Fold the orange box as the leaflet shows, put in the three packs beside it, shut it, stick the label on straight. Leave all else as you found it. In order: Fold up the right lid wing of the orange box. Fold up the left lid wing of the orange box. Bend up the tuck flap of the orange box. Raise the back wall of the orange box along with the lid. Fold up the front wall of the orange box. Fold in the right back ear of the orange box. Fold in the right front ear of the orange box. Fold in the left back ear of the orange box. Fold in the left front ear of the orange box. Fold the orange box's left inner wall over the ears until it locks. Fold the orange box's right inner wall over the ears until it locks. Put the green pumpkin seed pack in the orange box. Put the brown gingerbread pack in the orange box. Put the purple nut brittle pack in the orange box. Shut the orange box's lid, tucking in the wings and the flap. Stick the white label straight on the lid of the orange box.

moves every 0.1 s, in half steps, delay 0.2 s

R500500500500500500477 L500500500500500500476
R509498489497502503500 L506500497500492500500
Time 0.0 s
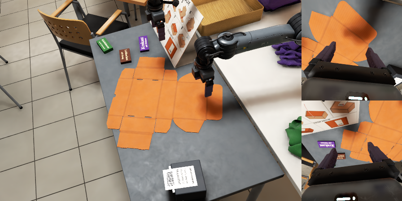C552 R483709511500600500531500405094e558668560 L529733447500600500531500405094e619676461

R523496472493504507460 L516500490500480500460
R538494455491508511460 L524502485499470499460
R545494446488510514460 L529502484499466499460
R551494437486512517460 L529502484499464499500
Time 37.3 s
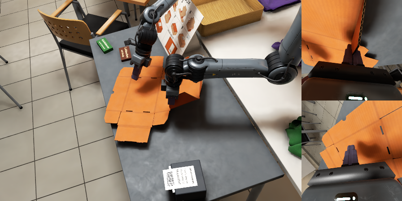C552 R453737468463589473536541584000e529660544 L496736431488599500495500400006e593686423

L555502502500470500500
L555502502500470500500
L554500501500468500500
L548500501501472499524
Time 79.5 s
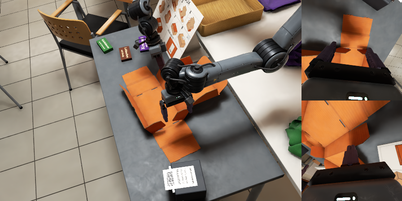C552 R486741485522592468499533594000e485655575 L500728409503599484408497461092e584680433

R484504544490468515500 L474510519500500497500
R485504545490468515500 L476512521500500497500
R487504541493472515500 L478512518500500497500
R491502525496484510500 L487506510
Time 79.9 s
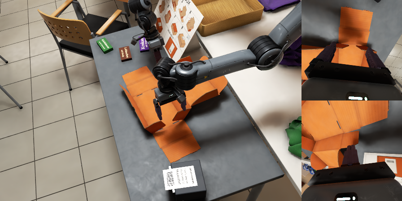C552 R482741495518592466472538588000e486650584 L495731413506599484408499461092e578675432

hold
hold
hold
L500526506500494500500
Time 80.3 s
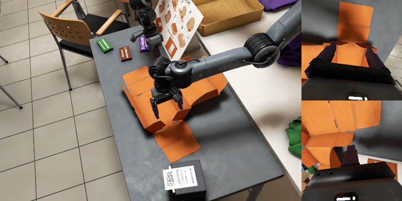C552 R480742499516592465461538584000e487646588 L492732415507599484408500461092e575672432

L498550510500488500500
L500542506
L499522501500498500490
L494512497
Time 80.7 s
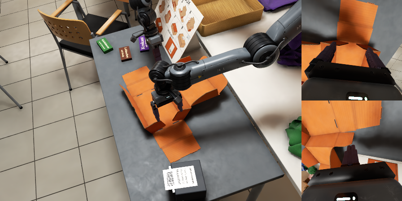C552 R480742499516592465461538584000e487646588 L492739416508599485410500457092e574671432

L492512497500500500477
L492514500
L496516501500500500460
L499516501501502501474
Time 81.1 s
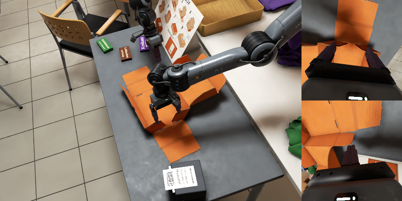C552 R480742499516592465461538584000e487646588 L490741415508598485410501456083e572669431

L501516501501502501471
L501516501
L501516501500500500494
L504518501
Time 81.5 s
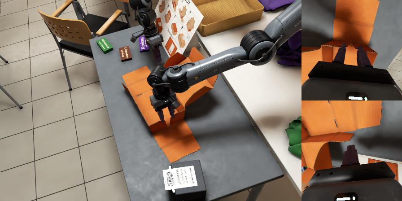C552 R480742499516592465461538584000e487646588 L490743415507599485410500457032e571668431

L508522503
hold
L508520503
hold
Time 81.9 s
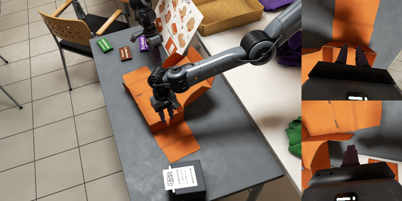C552 R480742499516592465461538584000e487646588 L490744415507599484410499457028e571667431

hold
R507532490
R514562480
R519574476
R509568478
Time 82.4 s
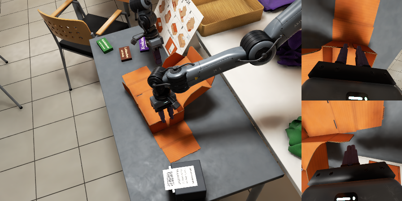C552 R481747497516592465461538584000e487648587 L490745415507599484410499457027e571668431

R476540470506496506500
R444508459511490512500
R433494448514488514500
R446494438517486517500
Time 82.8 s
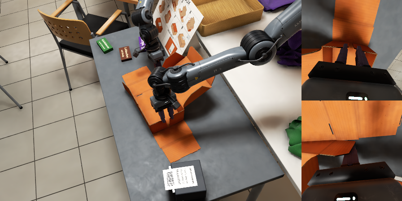C552 R479758491515594468458535584000e488658578 L490745415507599484410499457027e571668431

R470496429520484517500
R493498424517486514500
R521500424511492512500
R544502436507496507500
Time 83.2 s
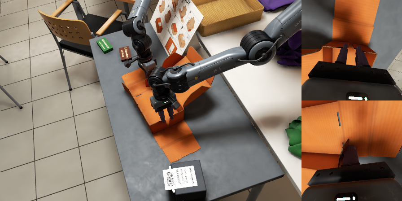C552 R469757476506598482445519582000e483661558 L490745415507599484410499457027e571668431

R556504454
R557504475
R540504492
R511504503
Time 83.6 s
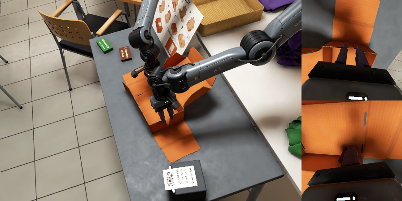C552 R478757463502599486442513581000e485664543 L490744415507599484410499457028e571668431

R468500525
R434496547499500499500
R427496565496504496500
R435498571493506496500
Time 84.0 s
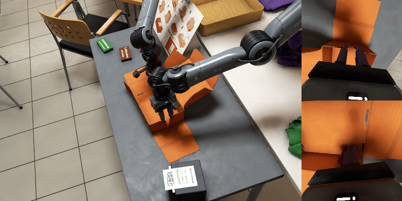C552 R476757466502599486442513581000e485664544 L490745415507599484410499457028e571667431

R430498560497498503500
R414498541504488513500
R405496528508484520500
R405498522511482523500
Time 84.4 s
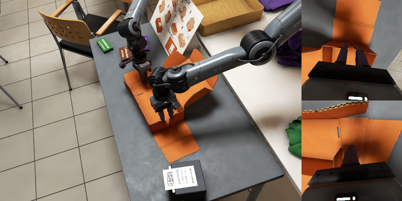C552 R460756479502599483442515580000e482659554 L490745415507599484410499457028e571667431

R404500510512484521500
R407502496510486519500
R421506476505492511500
R436510459503496506500
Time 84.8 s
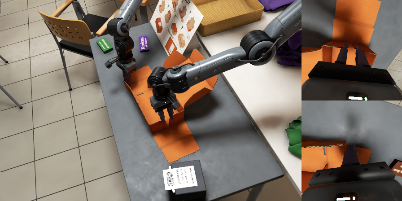C552 R440756482490599490432500573000e479655548 L490745415507599484410499457028e571667431

R470508446
R518504438
R553504460500502500500
R565502504500506500500
